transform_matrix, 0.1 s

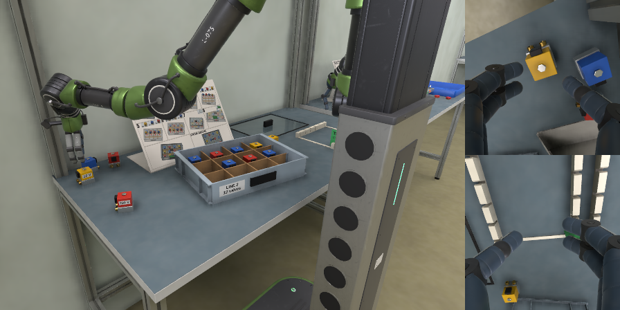R 287 -512 152, 0 0 -100, -100 0 0, 44, tips 0 -31 146, 12 30 147, -12 30 147. L 638 465 102, 0 0 -100, 89 -46 0, 43, tips 0 31 146, 12 -29 147, -12 -29 146. Base. Camera -367 733 512, 66 -63 -41, -69 -73 1
right matrix: 0.000 -1.000 -0.003 0.287 -1.000 0.000 -0.001 -0.512 0.001 0.003 -1.000 0.152; gripper: 0.044; thumb: 0.000 -0.031 0.146; index: 0.012 0.030 0.147; middle: -0.012 0.030 0.147
left matrix: 0.459 0.888 -0.001 0.638 0.888 -0.459 0.001 0.465 0.000 -0.001 -1.000 0.102; gripper: 0.043; thumb: 0.000 0.031 0.146; index: 0.012 -0.029 0.147; middle: -0.012 -0.029 0.146
base: 0.000 0.000 0.000

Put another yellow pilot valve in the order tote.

right matrix: 0.000 -1.000 -0.002 0.287 -1.000 0.000 -0.001 -0.512 0.001 0.002 -1.000 0.152; gripper: 0.043; thumb: 0.000 -0.030 0.146; middle: -0.012 0.029 0.147
left matrix: 0.459 0.888 -0.001 0.637 0.888 -0.459 0.000 0.463 0.000 -0.001 -1.000 0.093; gripper: 0.052; thumb: 0.000 0.036 0.146; index: 0.012 -0.035 0.147; middle: -0.012 -0.035 0.147
